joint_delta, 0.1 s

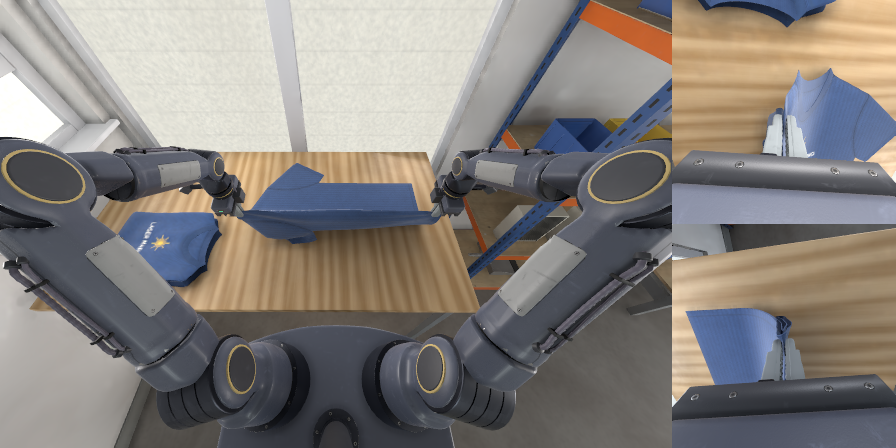R joints 14 28 4 96 -27 46 -84, 509 -316 170, 16 0 -99, -99 0 -16, 4. L joints 13 28 5 97 -29 46 -82, 508 306 171, 16 0 -99, 99 0 16, 4. Torso joints 551. Base. Head 0 54. Camera 46 0 754, 58 0 -81, 0 -100 0

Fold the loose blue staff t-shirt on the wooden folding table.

R509487490559484432512498 L506490489555483437515497 B500500500 E500500
